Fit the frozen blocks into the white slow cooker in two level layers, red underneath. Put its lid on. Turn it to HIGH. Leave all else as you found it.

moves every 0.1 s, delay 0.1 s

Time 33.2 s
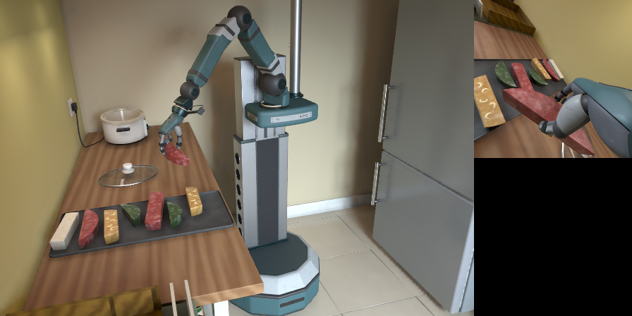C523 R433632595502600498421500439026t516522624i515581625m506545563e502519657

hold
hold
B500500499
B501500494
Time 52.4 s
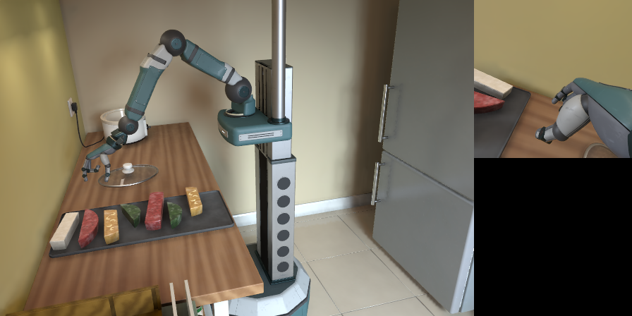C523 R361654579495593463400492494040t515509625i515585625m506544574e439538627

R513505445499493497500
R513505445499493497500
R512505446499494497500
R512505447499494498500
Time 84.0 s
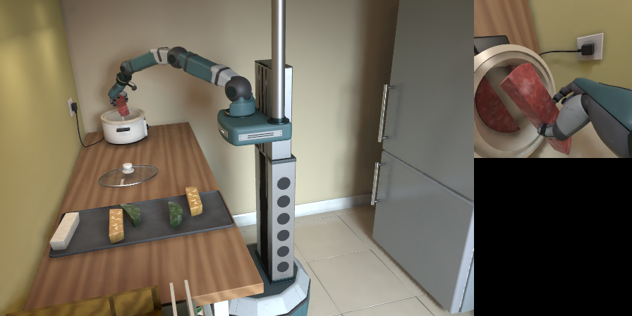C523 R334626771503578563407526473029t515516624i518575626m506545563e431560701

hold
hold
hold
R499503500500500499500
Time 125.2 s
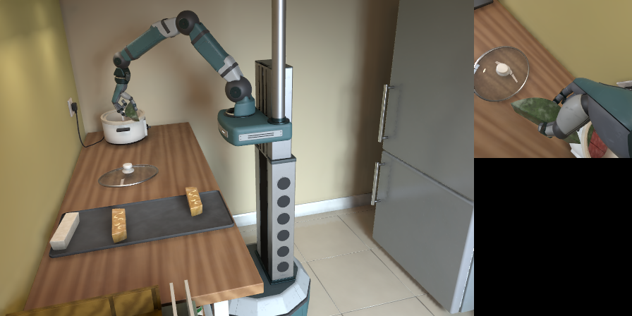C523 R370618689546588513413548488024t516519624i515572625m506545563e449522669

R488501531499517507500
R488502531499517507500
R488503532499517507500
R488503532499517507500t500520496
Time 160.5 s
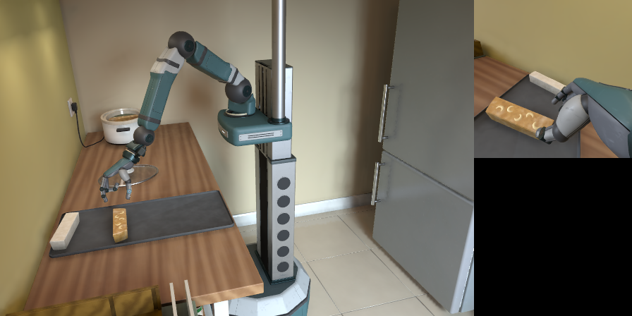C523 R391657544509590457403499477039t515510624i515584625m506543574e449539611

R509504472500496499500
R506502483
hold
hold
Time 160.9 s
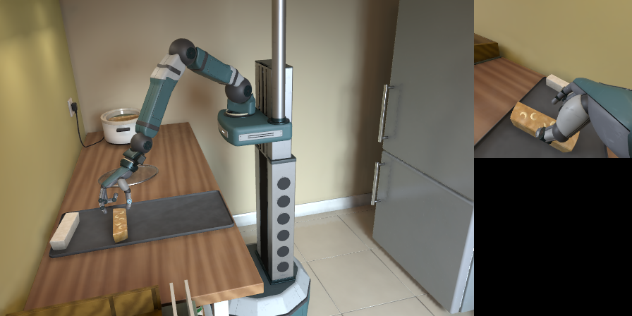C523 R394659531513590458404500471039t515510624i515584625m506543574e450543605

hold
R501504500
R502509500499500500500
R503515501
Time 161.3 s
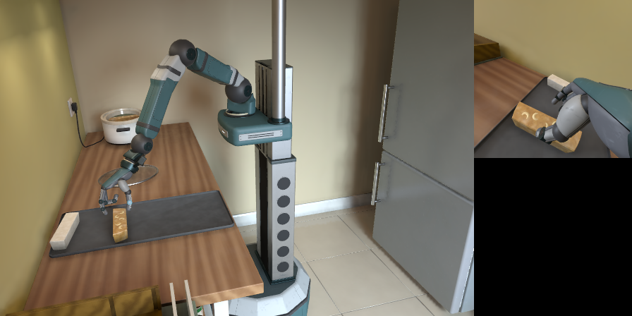C523 R394659531513589457404500471039t515510624i515584625m506543574e450544605

R503519502499501500500
R502518501
R501515501
R501512501500500500500
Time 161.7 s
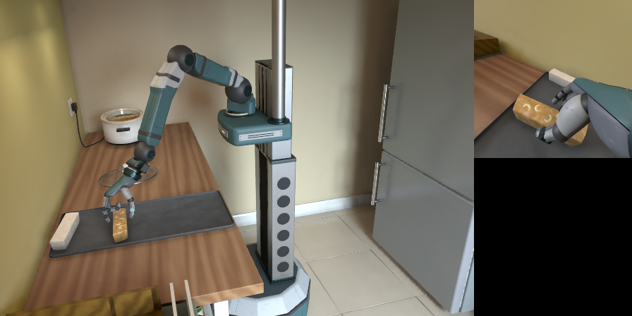C523 R396667531513589456404500471039t515510624i515584625m506543574e449549602

R500509500
R500505500
hold
hold
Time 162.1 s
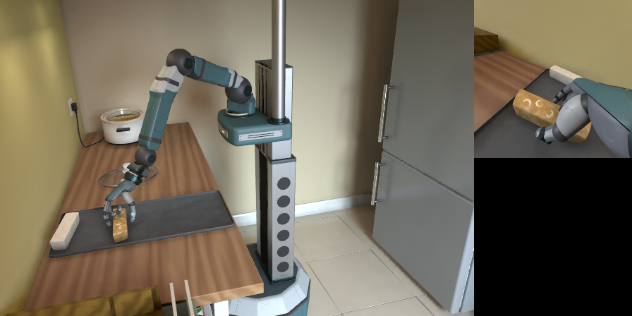C523 R396670531513589456404500471039t515510624i515584625m506543574e448551601

Rt500506500i500494500
hold
hold
Rt500504500i500495500
Rt500503500i500495500
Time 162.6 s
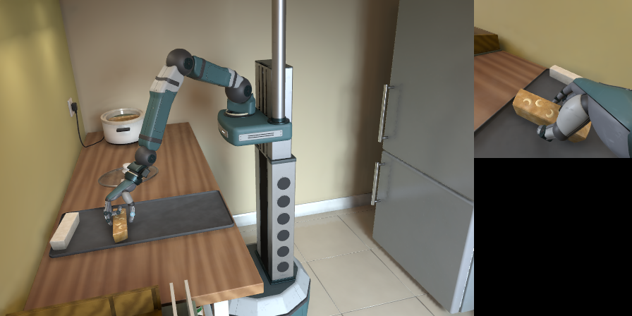C523 R396670531513589456404500471031t515515624i515578625m506543574e448551601

Rt500503500
Rt500503500i500495500
Rt500504500i500495500
Rt500503500i500497500
Rt501512498i502489498m500500498
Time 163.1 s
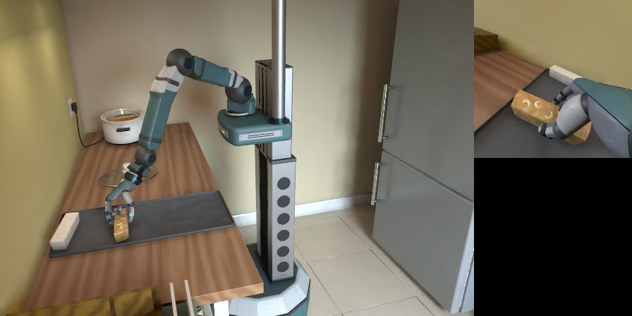C523 R396670531513589456404500471025t515518624i515573625m506543574e448551601

Rt502521496i503480495m500500497
Rt502523495i503478494m500500497
Rt502524494i503476493m500500497
Rm500500497
Rm500500497
Rm500500497
hold
R500499500m500500497
R500493500
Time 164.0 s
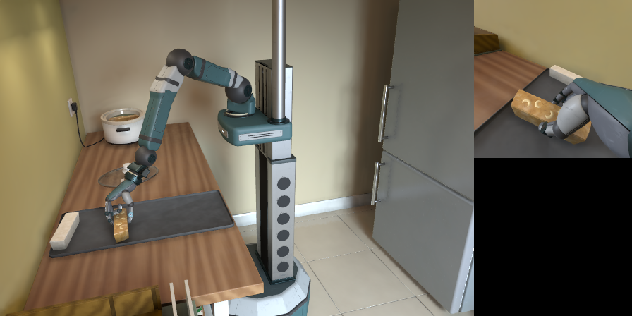C523 R396670531513589456404500471022t515520624i516572625m506543567e448552601

R499485500m500500497
R499472500
R499462502
R497459513500502500500m500501499
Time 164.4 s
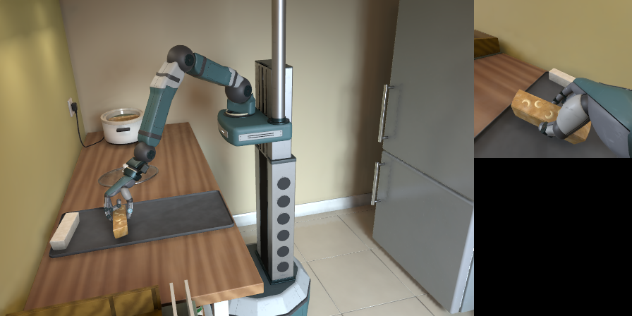C523 R396665531513589456404500471022t515520624i516572625m506543564e449547603

R493461525500504499500
R490472539500507499500
R487483548500508499500
R486489551500509499500
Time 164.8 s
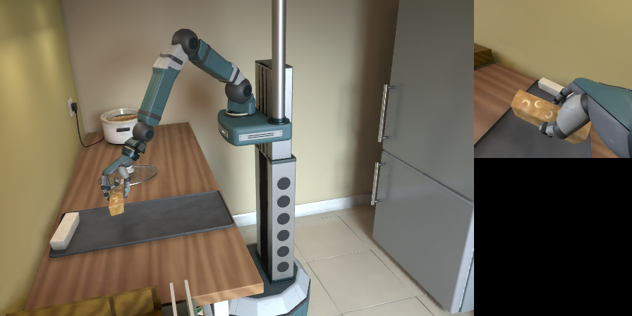C523 R394650538511589455403500476023t515520624i516572625m506544563e453534612

R485490552500509500500
R485490553501510500500
R484490553501510499500
R484490553500511499500
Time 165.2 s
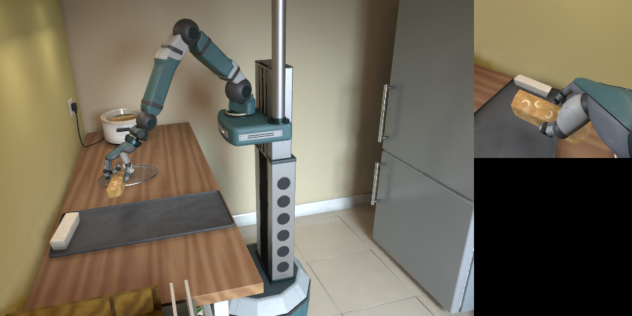C523 R388645563505589454400501491023t515520624i516572625m506544563e453527623

R485490553500511499500
R485490554501511500500
R485490554501511500500
R485490553500512499500
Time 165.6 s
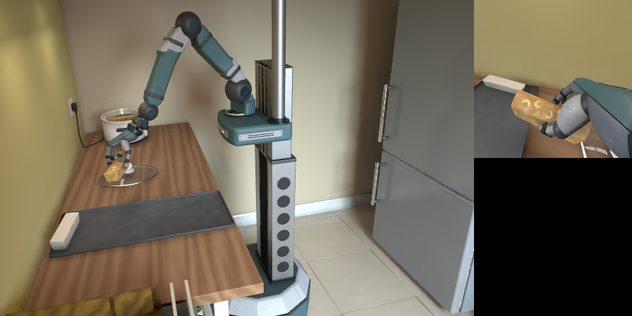C523 R383641586499588453400502507023t515520624i516572625m506544563e454521634

R484490554500512499500
R484490554500512500500
R485490554500512500500
R485491554500512499500
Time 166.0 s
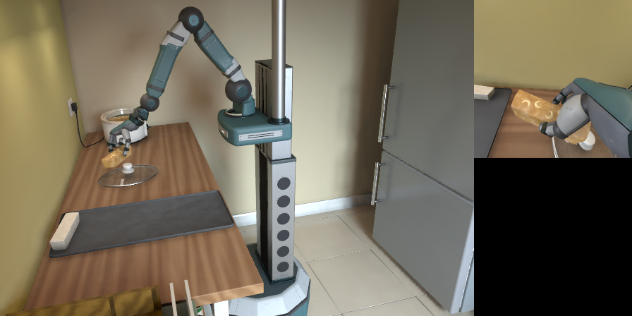C523 R377637608491588454403503524023t515520624i516572625m506544563e456517644

R485492554500512499500
R484493555500512500500
R484493555500512500500
R485493555500512499500
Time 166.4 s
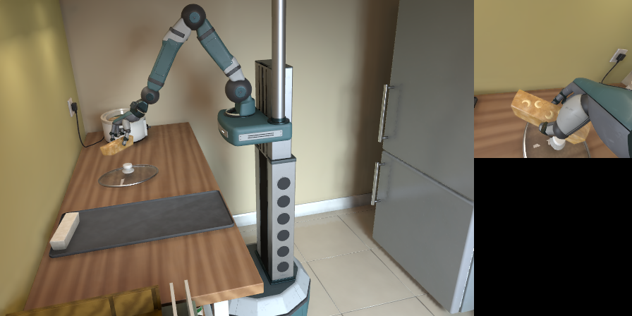C523 R371634630484588456409504542023t515520624i516572625m506544563e458515652

R485494555500512499500
R485495555500512500500t504524494m500501499
R485495555500512500500
R485496555500512500500
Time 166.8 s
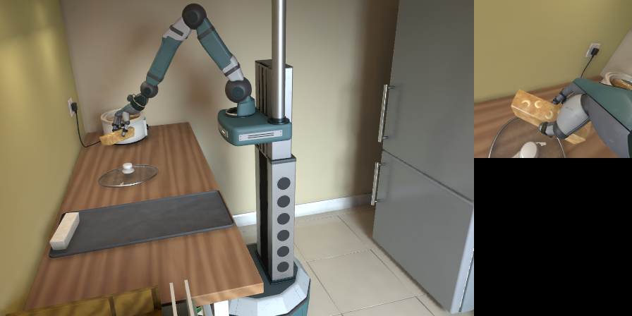C523 R366631653477588459418505557023t515520624i516572625m506545563e457515659

R485496555500511500500
R485496555500511500500
R486497555500510499500
R486498554500510499500
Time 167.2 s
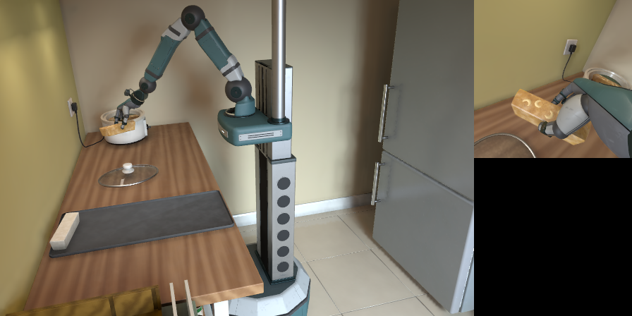C523 R360630673471588463428506569023t516520624i516572625m506545562e455517666

R486499555500510500500
R486499555500510501500
R486499554500509500500
R486499554500508500500
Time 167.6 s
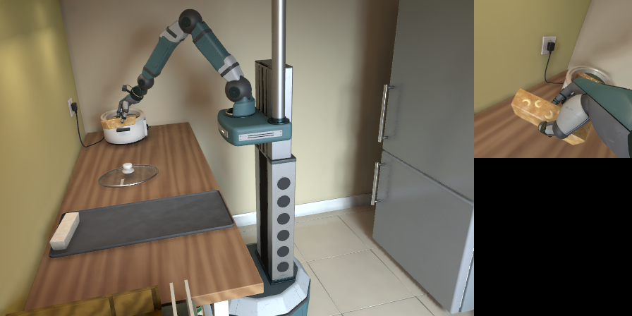C523 R354630699466588467440507580023t516520624i516572625m506545562e451521674

R486499554500508500500
R486499554500508500500
R486499554500508500500
R487499553500508500500
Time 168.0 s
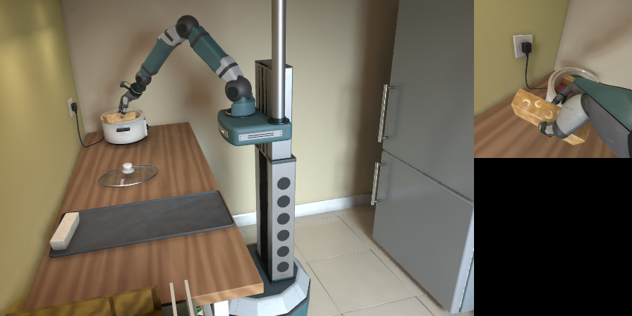C523 R348630722463588471450508587023t516520624i516572625m506545562e447527683

R487499553500507500500
R487498553500507500500
R486498553500507501500
R487499549500506501500t501524494
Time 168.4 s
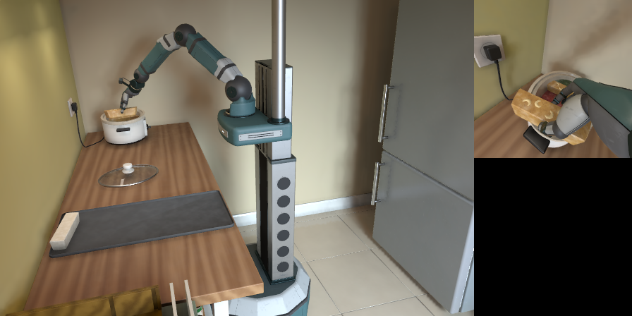C523 R343630745461588474460509591023t516520624i516572625m506545562e442537693

R489499543500505500500
R493499532500503500500
R496499519500502501500
R499498509
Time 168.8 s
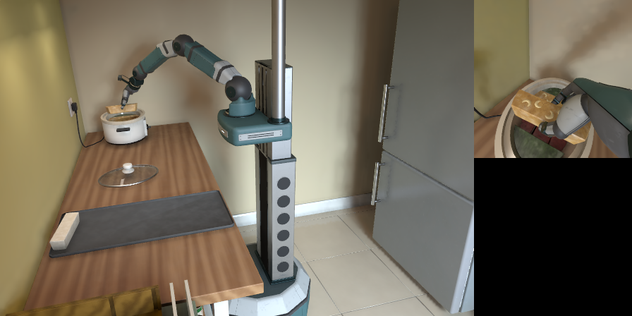C523 R338630763459588477467509594023t515520624i516572625m506545562e439548701

hold
hold
hold
R500504500500500501500
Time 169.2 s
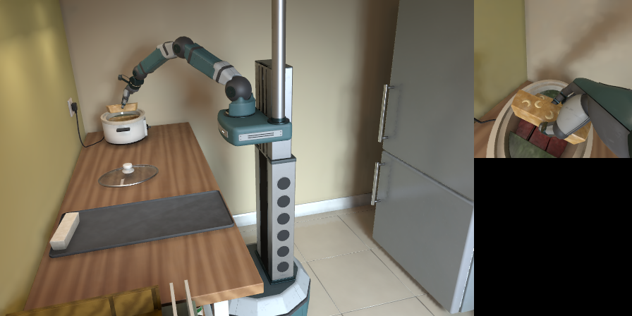C523 R338630766458588477468509594023t515520624i516572625m506545562e438549702

R500510499
R500518499500501501500
R500524499
R500529499
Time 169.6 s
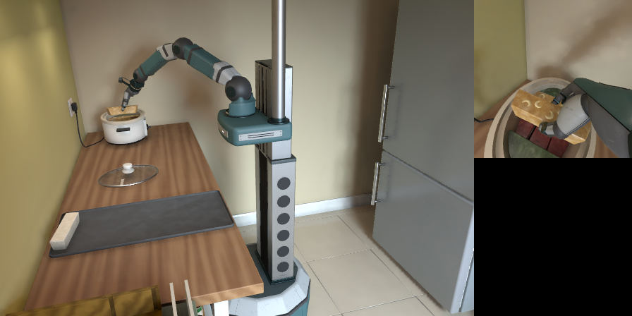C523 R338634765457588478468509594023t515520624i516572625m506545562e437551703

R500530500
R500527500
R500522500
R501516500500500500500
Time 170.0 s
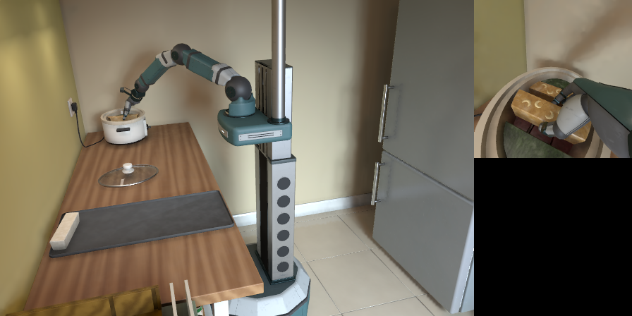C523 R338647765457588478468509594023t515520624i516572625m506545562e435558705

R501511500
hold
R500501500t503518496i502482495
Rt501506499i501494499
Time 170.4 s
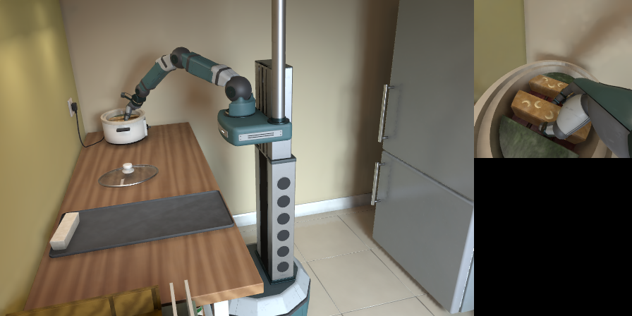C523 R338652765457588478468509594023t515520624i516572625m506545562e434561705

Rt500499500i500501500
R501500499t500497500i500503500
Rt500495500i500505500
Ri500505500m500499505
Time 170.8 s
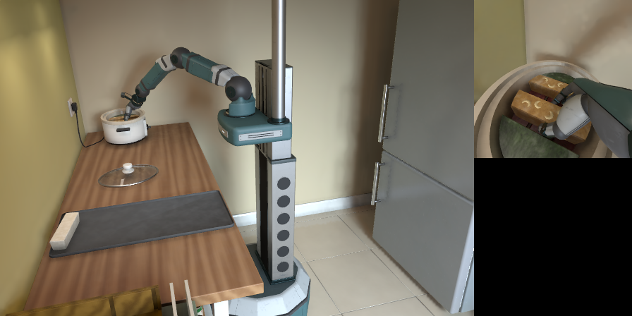C523 R338652765457588478468508594026t515518624i516574625m506545562e434561705

Rm500499506
Ri500501500m500500506
Rm500500506
Rt499497500m500500505
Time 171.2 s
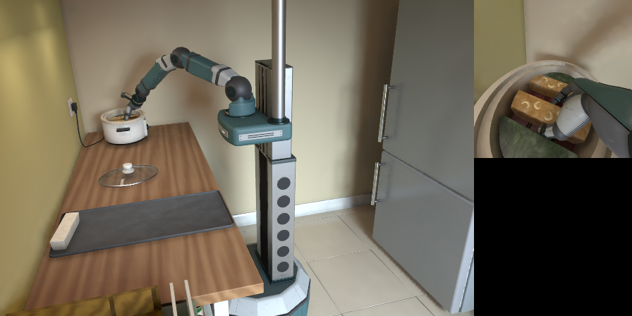C523 R338652765457588478468509594030t516516624i516579625m506544568e434561705

Rm500499505
R500500500
hold
Rt499493500i499503500
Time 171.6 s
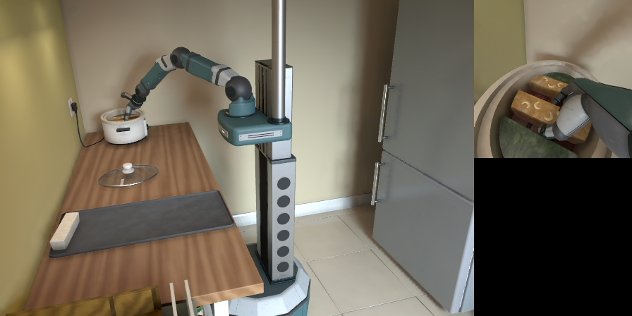C523 R338652765457588478468509594030t515516624i516578625m506544574e434561705

R499498500498500498500
R497496499497500495500t499492500
R494493499495499492500i500501500
R494492498493499490500t500493500
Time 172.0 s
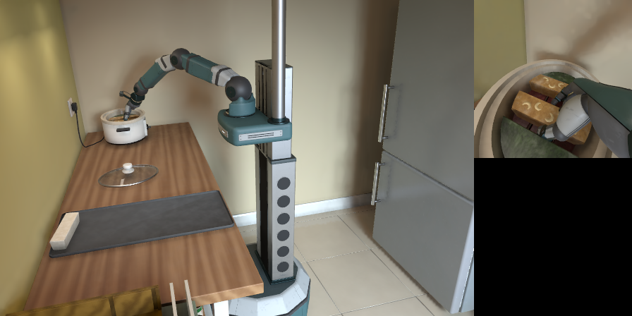C523 R337651765461589474469514594034t515514624i515581625m506544574e433562706

R497494494495499492500
R500496491498499496500
R502498489499499499500t500499500
R503499488500499500500t500503500
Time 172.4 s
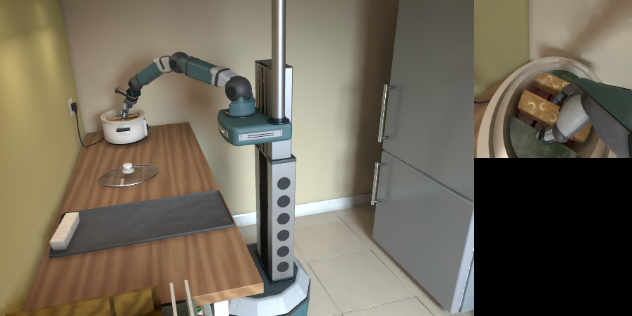C523 R336649762470590468469523592040t515508624i515582625m506544574e432566705

R503500489500499500500t500504500
R502499491500499500500
R501500495i501497500
hold
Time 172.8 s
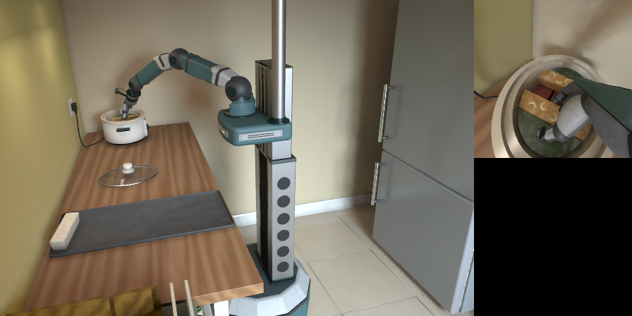C523 R337649758470590468468523592037t515511624i515583625m506544574e432562704

hold
Ri500496500
R500498499i500495500
R499494501
R498487502
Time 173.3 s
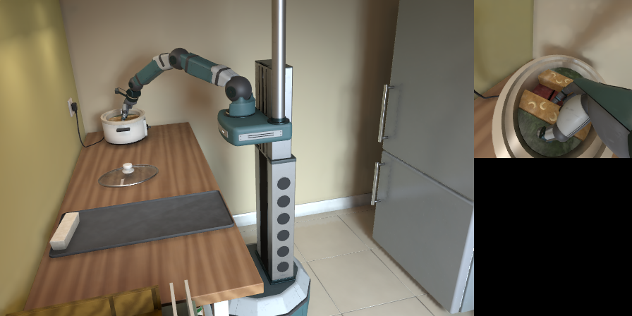C523 R337649758471590468468523592037t515512624i515583625m506544574e432562704

R499474499i500495500
R501465492500499500500i500499500
R504472476501497501500i500502500
R506485459501495501500t501499500i500504500
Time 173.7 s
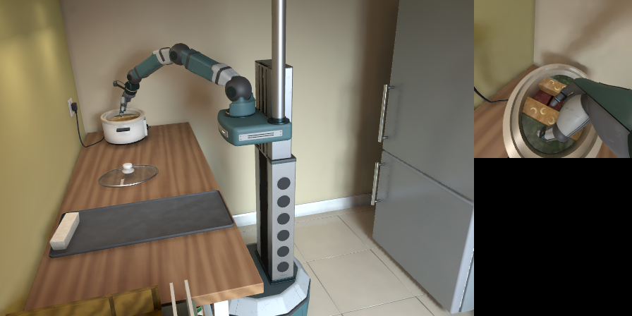C523 R337637756470590468467522592034t515512624i515579625m506544574e434557702

R506496449501494502500
R506502446501494502500
R507506446500493502500
R507506446501493502500
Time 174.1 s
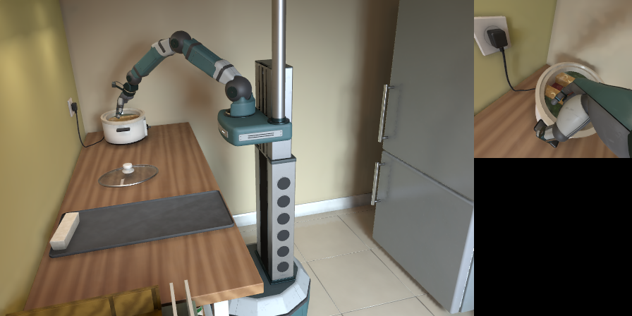C523 R339636735470589466458519589037t515511624i515582625m506544574e437542693

R506506445501492502500
R506505445500492502500
R506506444500492502500
R506506445500492502500
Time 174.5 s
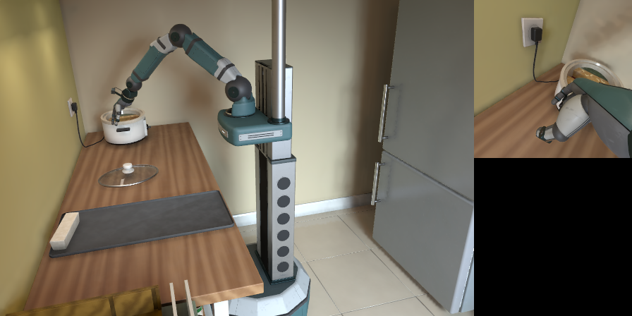C523 R341639712471589464448516584037t515511624i515582625m506544574e439535683

R506505445500491502500
R506505445500491502500
R506506445500491502500
R506506445500491502500
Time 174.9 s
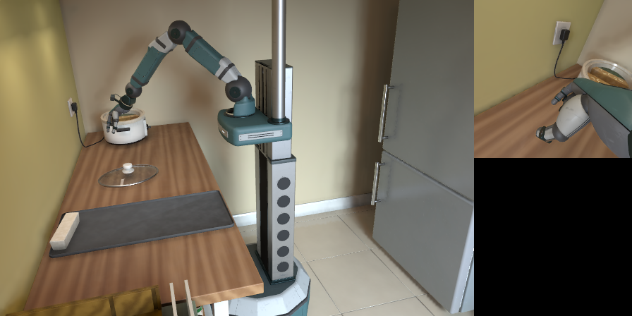C523 R343641688473588462437514576037t515511624i515582625m506544574e439531674

R506505445500491502500
R507506444500491502500
R507506444500490502500
R506506444500490503500
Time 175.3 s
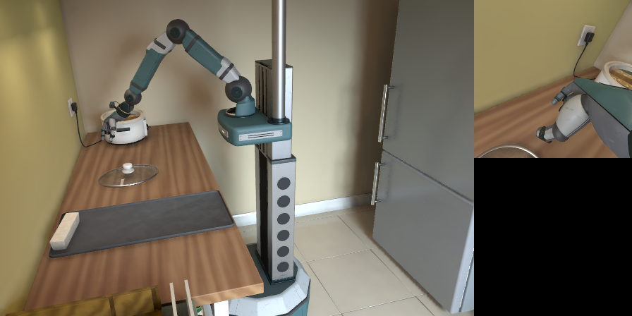C523 R345644665476588458426511566037t515511624i515582625m506544574e439530665

R507506444499490503500
R507506445499490502500
R507505445499490502500
R507505444499490502500
